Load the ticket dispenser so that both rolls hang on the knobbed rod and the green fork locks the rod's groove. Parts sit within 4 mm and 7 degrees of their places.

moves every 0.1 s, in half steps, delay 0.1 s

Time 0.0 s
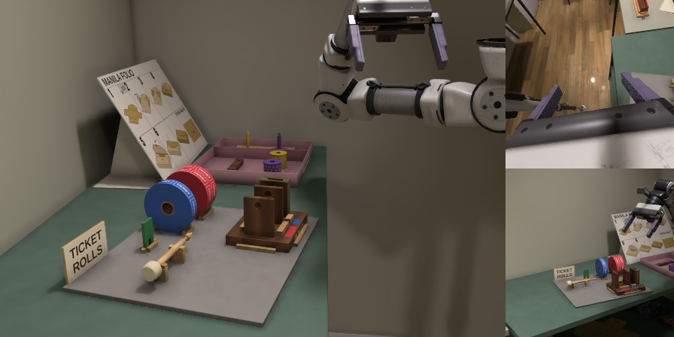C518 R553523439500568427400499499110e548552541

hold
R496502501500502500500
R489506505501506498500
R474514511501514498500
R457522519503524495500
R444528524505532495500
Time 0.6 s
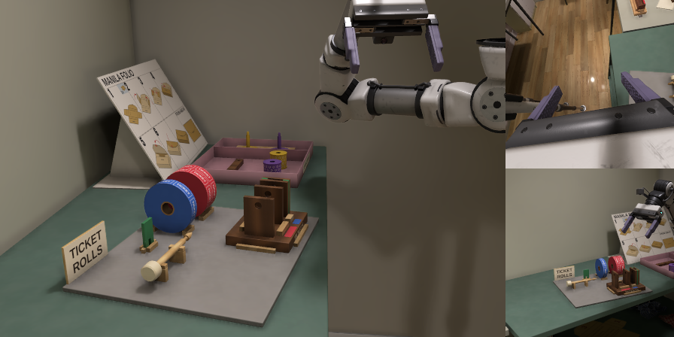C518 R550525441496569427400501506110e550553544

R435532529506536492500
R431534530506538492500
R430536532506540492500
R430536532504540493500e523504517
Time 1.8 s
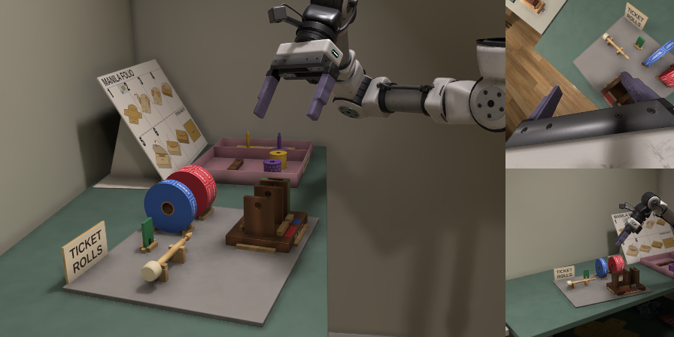C518 R508547460459580456437510577110e560552553

R435536535506540492460
R434536533506540492460
R434534533506540492469
R434536533506540492500
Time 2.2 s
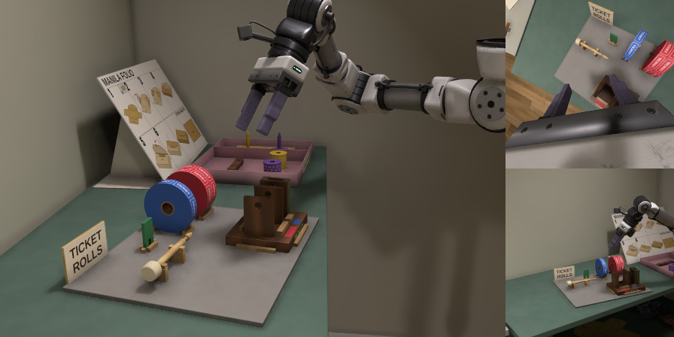C518 R494554467454584472462510592057e558549552

R435536535506540492500
R437536535506538492500
R437534535505538495500
R437534535507540494500e473496476
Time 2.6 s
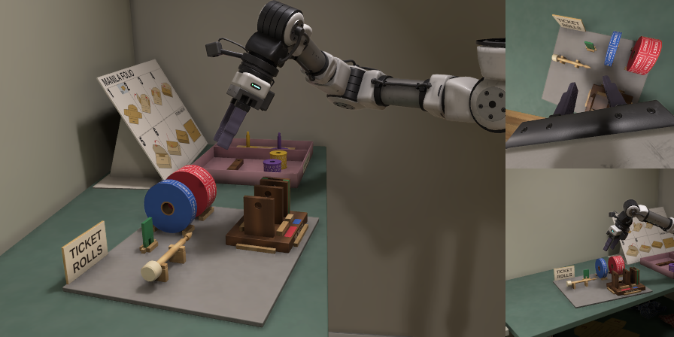C518 R481561474453588489489507599048e554546548

R437536535506540492500
R440534532506538492500
R446532530504536493500
R455526526505530495500
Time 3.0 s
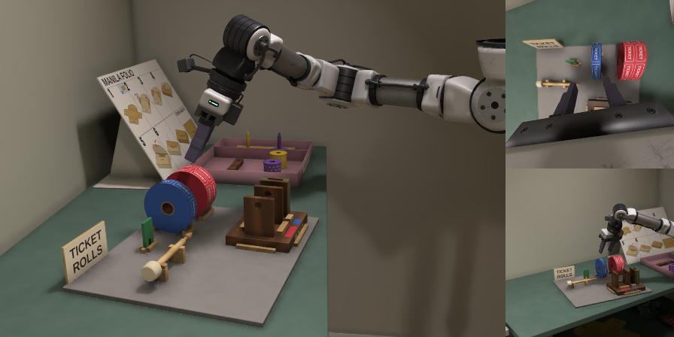C518 R468568480457590505517503599048e548545542

R466520519503522497500
R478512512501514498500
R489506507
R495502503502502500500
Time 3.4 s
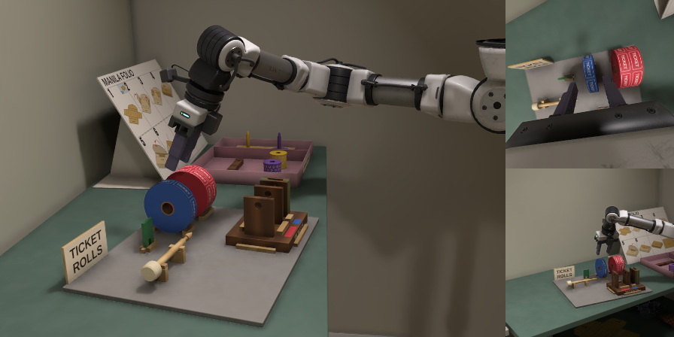C518 R462572484461591512531501595048e545545539

hold
hold
hold
hold
R498510500
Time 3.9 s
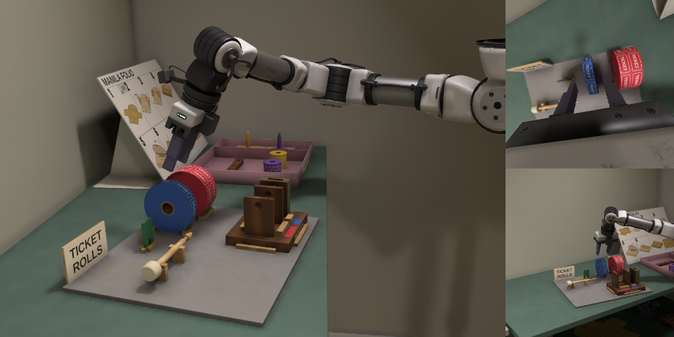C518 R462572484461591513532500595048e545544539

R496522499
R492540500500502500500
R490552501
R490550502
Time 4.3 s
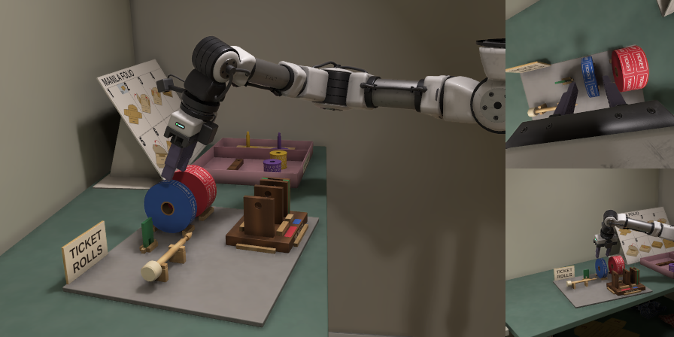C518 R460579484461591514532500595048e545548538

R493538504
R496522501
R498510500
hold
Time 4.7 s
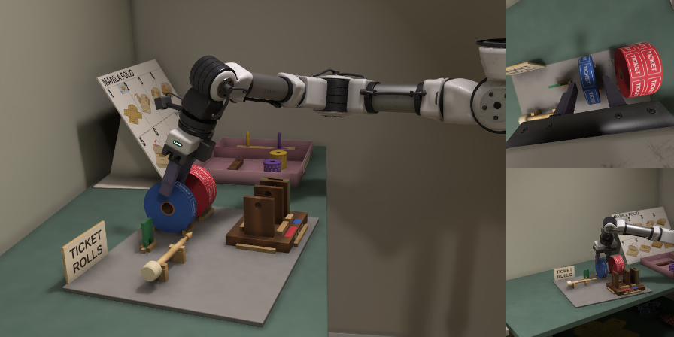C518 R459585484461591514532500595048e545550538

hold
R500500500500500500472
hold
hold
hold
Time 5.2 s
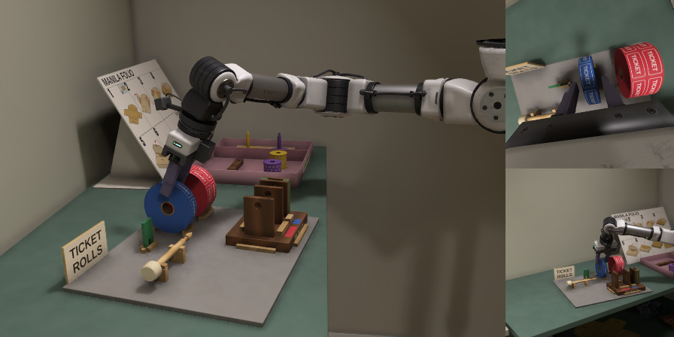C518 R459585485461591514532500595029e545550538

hold
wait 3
R500492500
R500480500
R506462500
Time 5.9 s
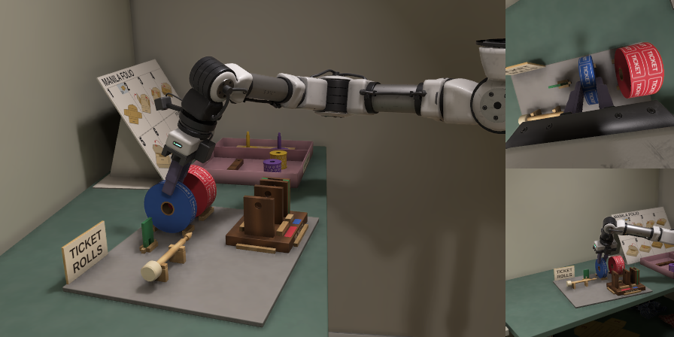C518 R459585485461591514532500595024e545550538

R515448500
R535436499
R554432501500500498500
R570430501e528448530
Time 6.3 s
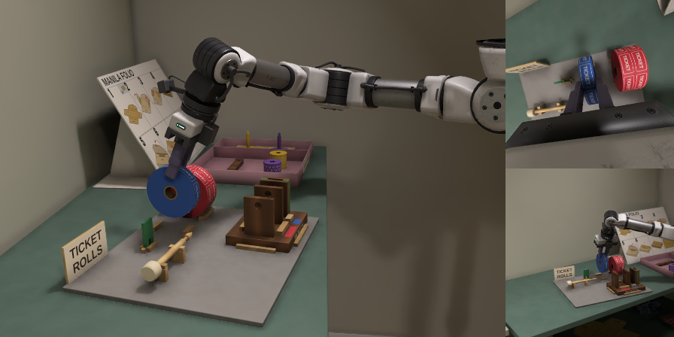C518 R464573485461591514532500595024e546544541

R581434500499500496500e537424534
R591442500499500496500e546418536
R597452500499500496500e554420536
R601466499499500494500e557442537
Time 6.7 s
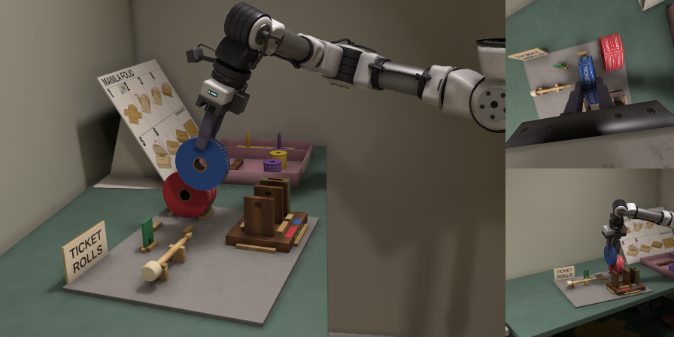C518 R481561485462592513532500595024e556529548

R601476499e558448533
R591490500499500496500e557454529
R579500501499500496500
R560506499
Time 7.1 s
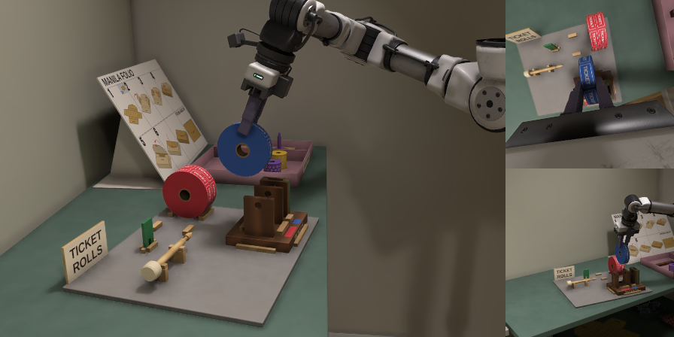C518 R500557485464593513532499595024e566520554

R541506500
R523504500
R513502501
hold
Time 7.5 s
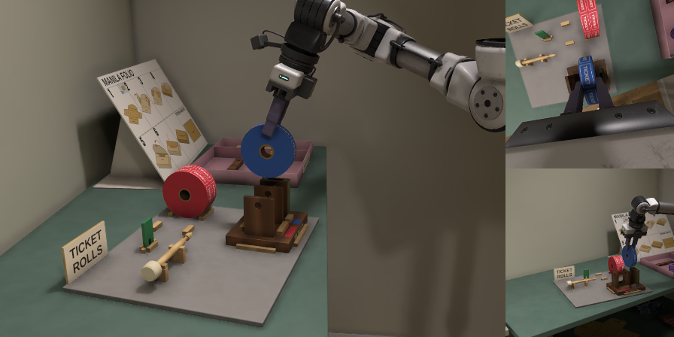C518 R507558485465593512532500595024e569520556

R502500500
hold
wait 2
R500510498
R501524498500500498500
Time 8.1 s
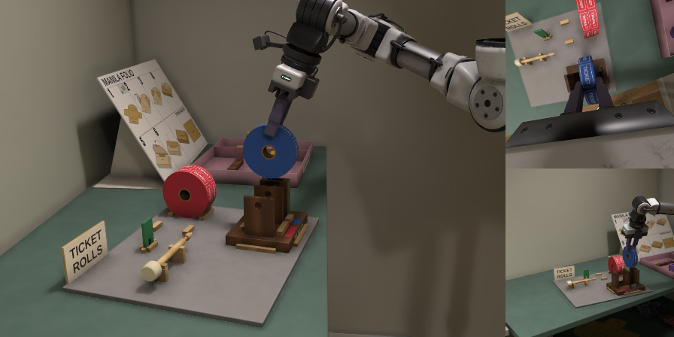C518 R508559485465593512532500595024e569521556

R501546498
R500562500
R500572502
R500572502
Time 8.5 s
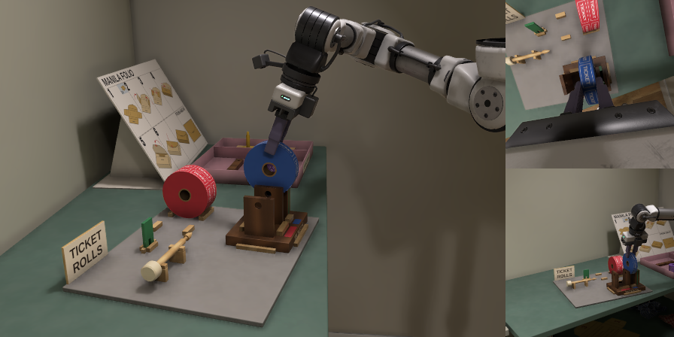C518 R508570485466593512532499595024e569526557

R500558500
R500542500
R500524500
R500514500500500500510
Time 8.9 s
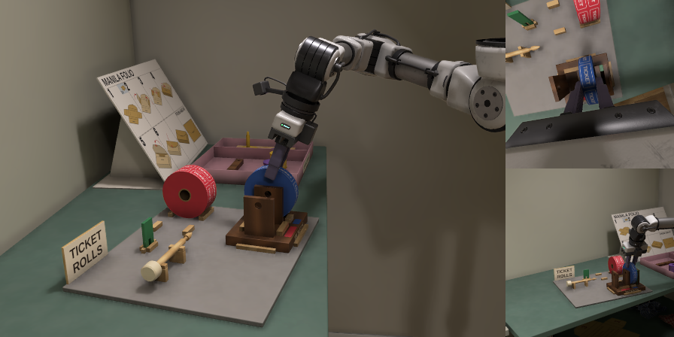C518 R508580485466593512532500595024e568530558

R500504500
hold
hold
hold
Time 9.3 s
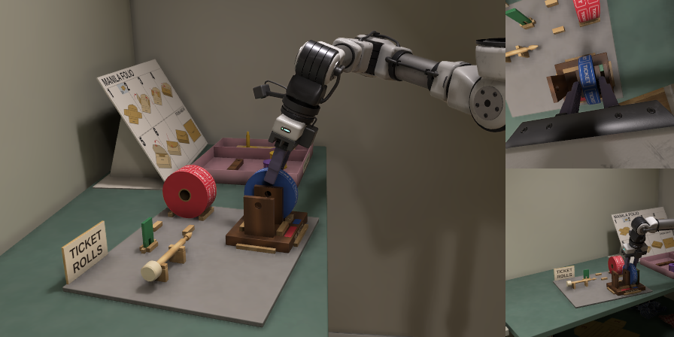C518 R508581485466593512532500595034e568530558

hold
R504490499
R508478498
R506466499
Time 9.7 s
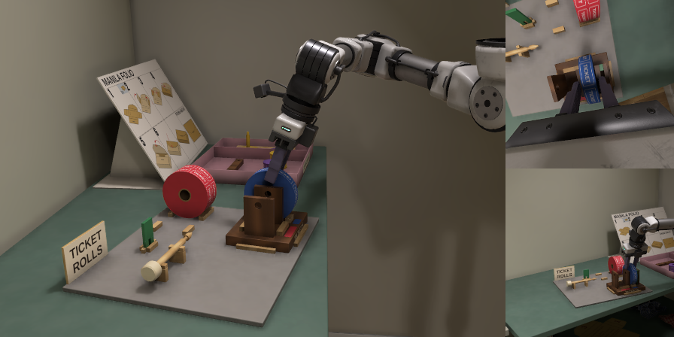C518 R508578485466593512532500595034e569529558

R499462502
R475466515500500502500
R451474525
R425482538501500504500
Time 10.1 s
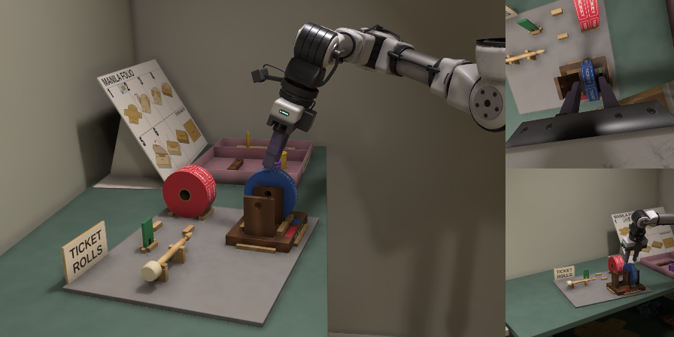C518 R504572487465593512532500595034e569526558

R407490546501500504538
R398502553501500504500e482516492
R397512551501500504500e474522488
R405516547503500503500
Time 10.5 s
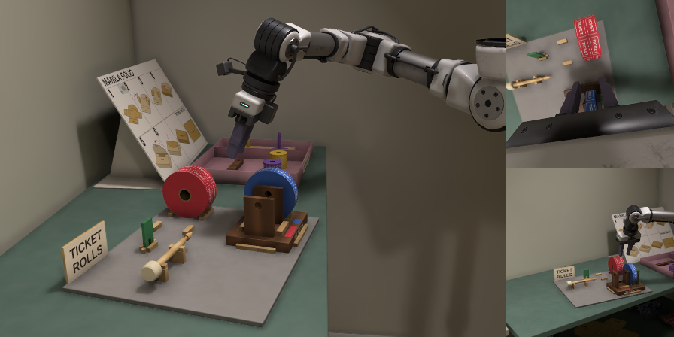C518 R484571497464592513532500595034e565529556

R416512542503500505500
R436506533
R454504522
R472502513500500502500
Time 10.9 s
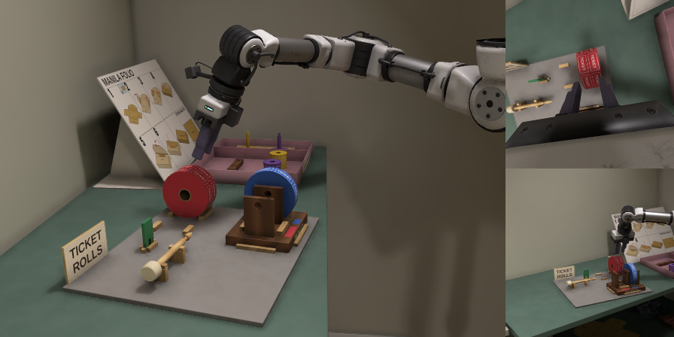C518 R470573504462592514532499595044e561530553

R485500506
hold
hold
R500500500
hold
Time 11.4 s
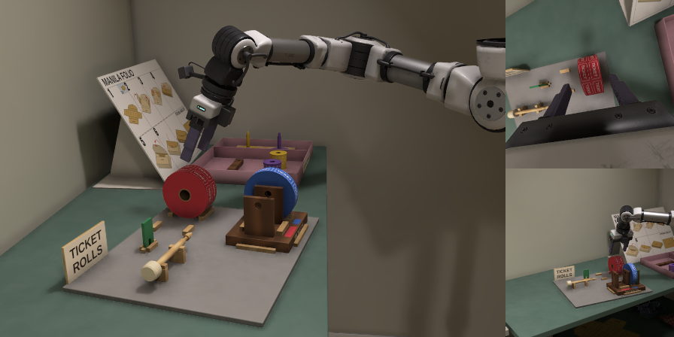C518 R468573505462591514532499595072e560531553

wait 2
R498510500
R497522503
R495540503
R491550504
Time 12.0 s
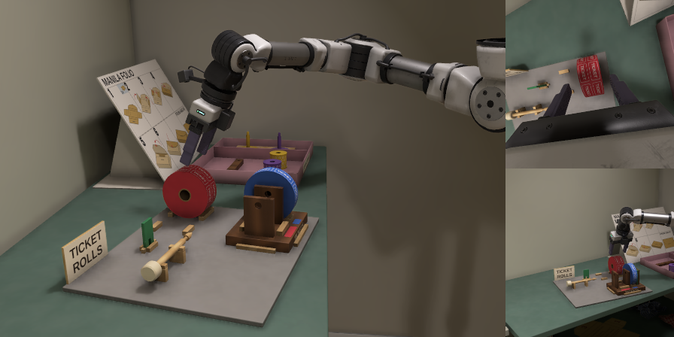C518 R468577505461591514532499595072e560533553

R491548504
R492536502
R496522501
R498512500
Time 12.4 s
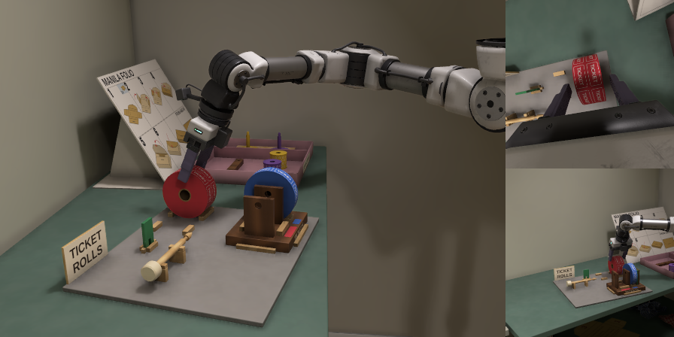C518 R466585506462591514532499595072e560537553

hold
hold
R500500500500500502472
hold
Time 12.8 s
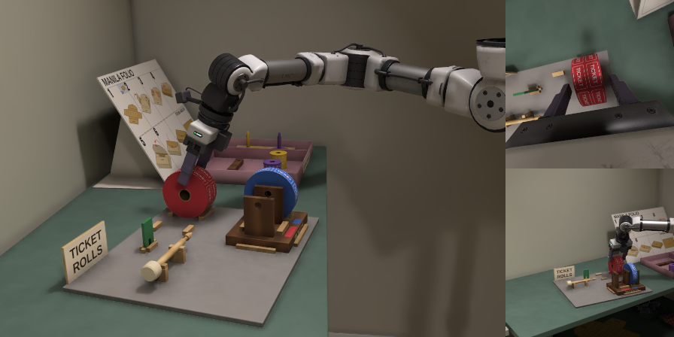C518 R466586506461591514532499595072e560537553

R500500500500500500500
hold
hold
hold
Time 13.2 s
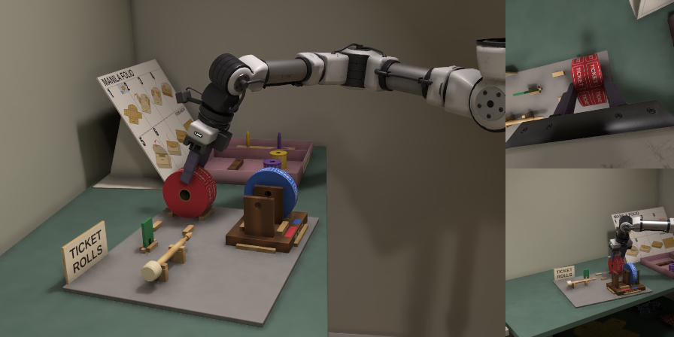C518 R466586506461591514532499595048e560537553

hold
R500500500500500500495
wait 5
R500488500
R502474500
R507452494
R516436483
R534428464500500498500
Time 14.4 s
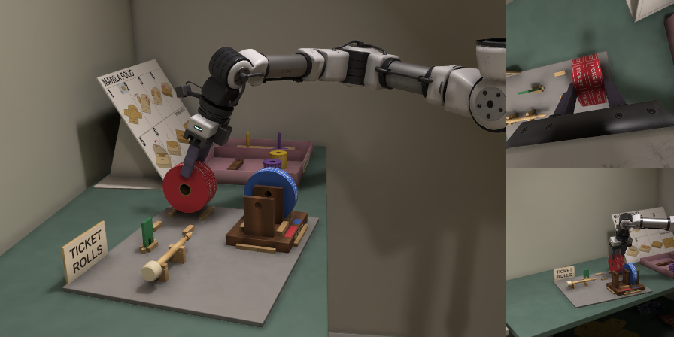C518 R467579505461591514532499595048e560533553

R550428446
R559432433500500498500
R564436426498500499500
R567438423497500497500
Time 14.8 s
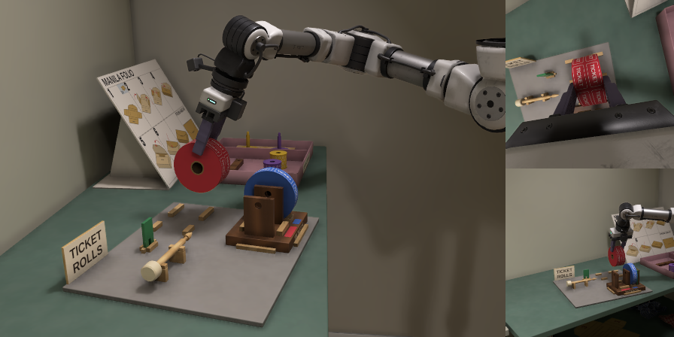C518 R477565494462592514532499595048e560524551

R568440425499500496500e489466480
R567446429499500496500
R566460436
R566484452500500498500
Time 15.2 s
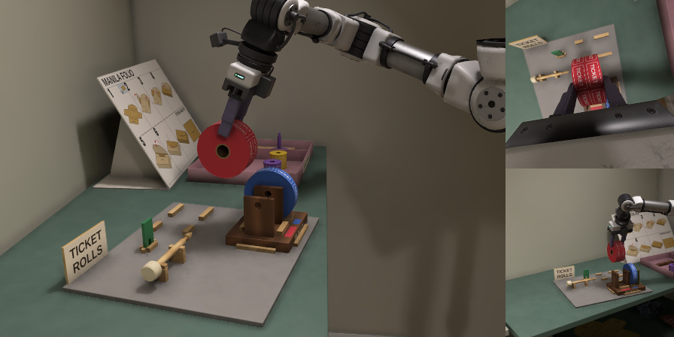C518 R491554479464593513532500595048e558517547

R561508466500500498500
R547524484499500496500
R533528494
R518522499
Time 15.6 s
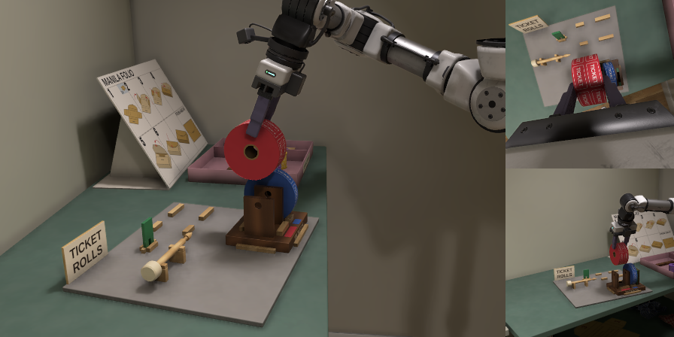C518 R502556473466593512532499595048e559517548

R511512501
hold
hold
hold
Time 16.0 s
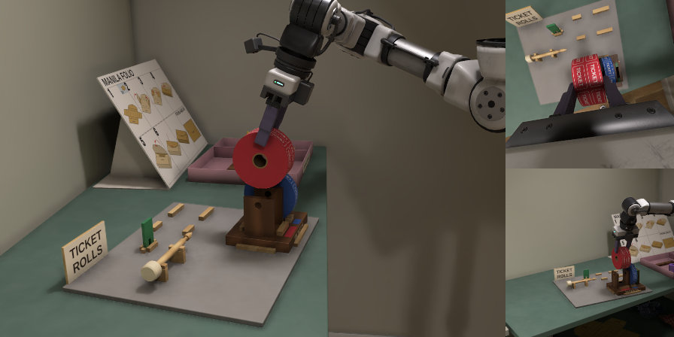C518 R504558474466593512532499595048e560518548

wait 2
R498510499
R498524499
R500544498
R500560498
R500572500
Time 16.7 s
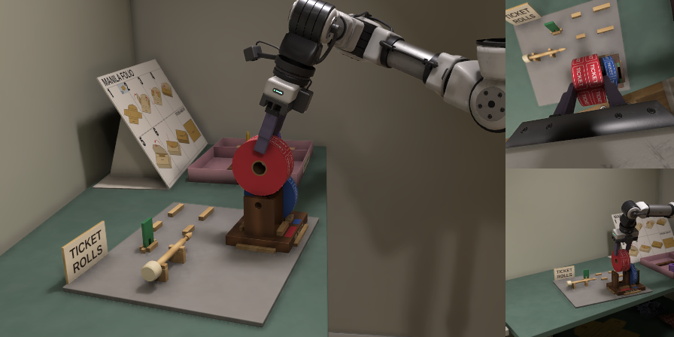C518 R504565473466593512532499595048e559521549

R500572498
R500558500e492534502
R502542500
R502524500
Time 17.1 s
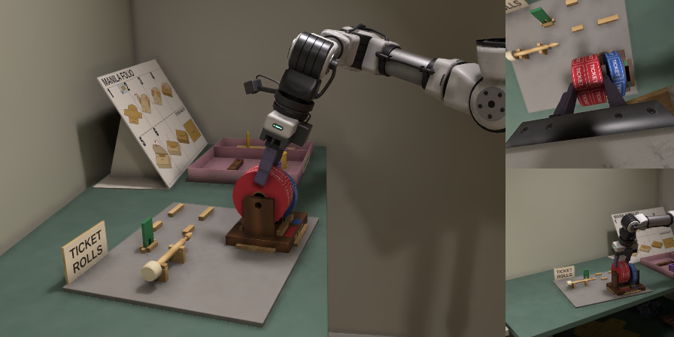C518 R504578473466593512532499595048e557528550

R500512500500502500510
R500504500500502500504
hold
hold
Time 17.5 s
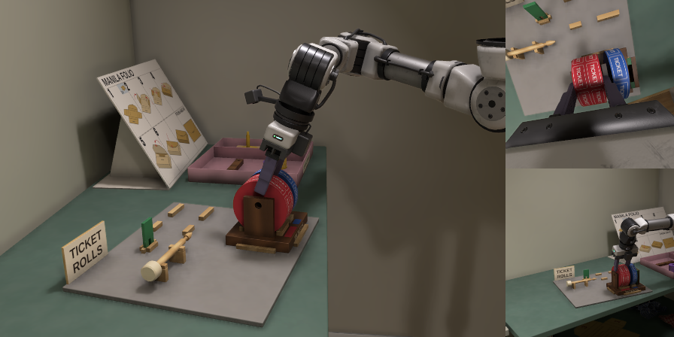C518 R504581473466593513533499594052e557528550

hold
hold
R504490499
R507480496500498500500
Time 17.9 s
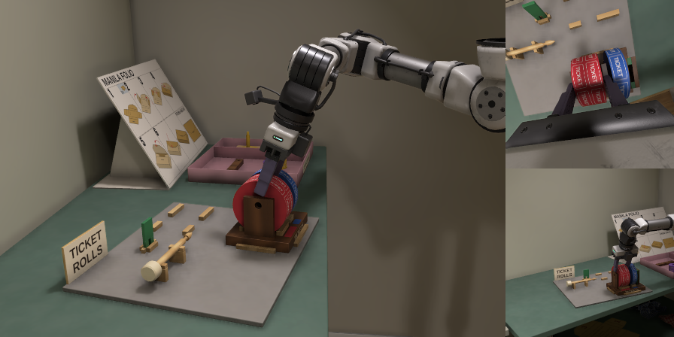C518 R504580473466593512533500594052e557528550

R509468494502496500500
R504462491504492499500
R492464484506484499500
R478474477510476498500
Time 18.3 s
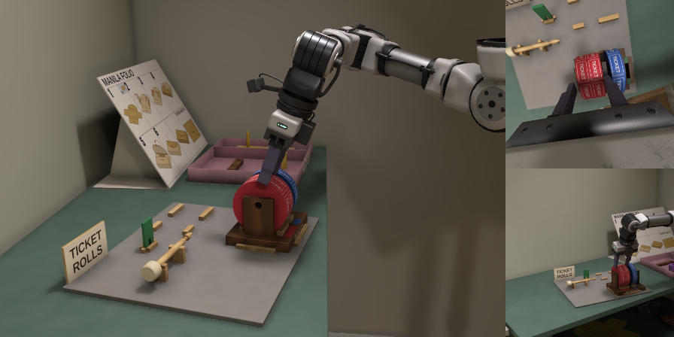C518 R505574471466593512527497596052e557524548

R467484469512470497500
R463490466513466495500
R462498464513464495500
R460506463514464497495
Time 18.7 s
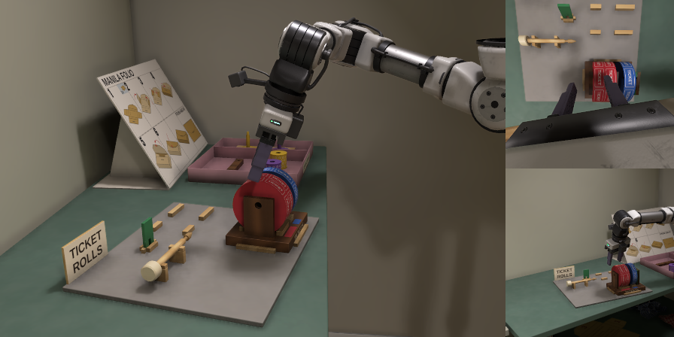C518 R497571464466593513504488599052e550522541

R459512461514464497500
R457514461514464497500
R457518461514464497500
R457518461514464497500
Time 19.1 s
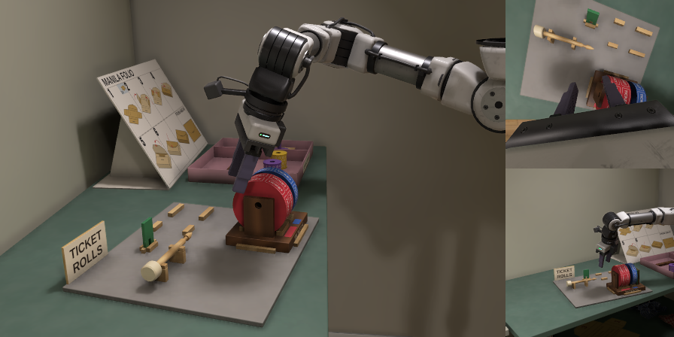C518 R489574456465593513479478595047e543522532

R459518461514464497500
R459518461514464497500
R459520461514464497500
R458520463514464497500
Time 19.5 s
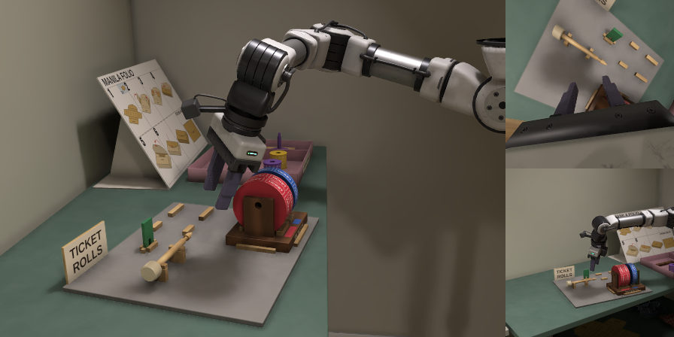C518 R480578448465593514455470584047e537523523

R458520463514464497500
R460520463514464497500
R459520461514464497500
R459522461514464497500
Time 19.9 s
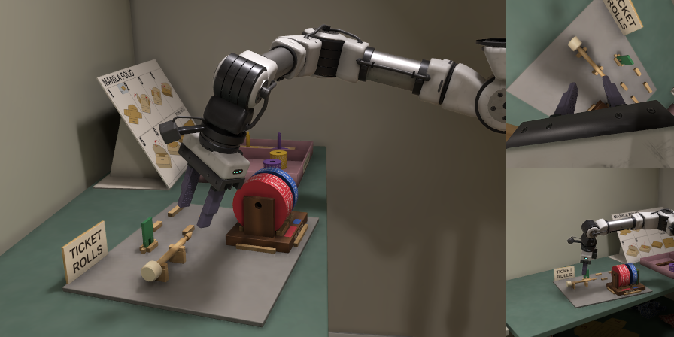C518 R472582441464592514434464566047e533525513

R459522461512464497500
R460522463512464497500
R462522464512466497500
R465520468512468497500
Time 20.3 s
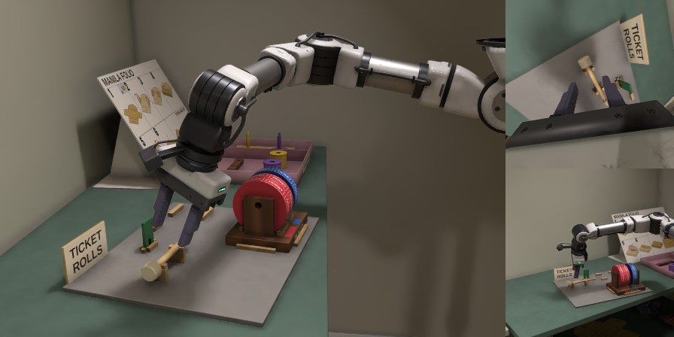C518 R464587433463592513419461544047e529528504

R473516474510476498500
R481512482508482500500
R489508490504490501500
R493502496
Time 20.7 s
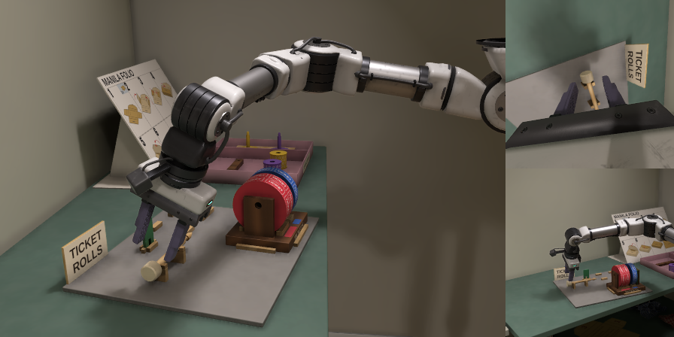C518 R459590429463592514413460530047e528529498

R498500499500498500500
hold
hold
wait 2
R499510502
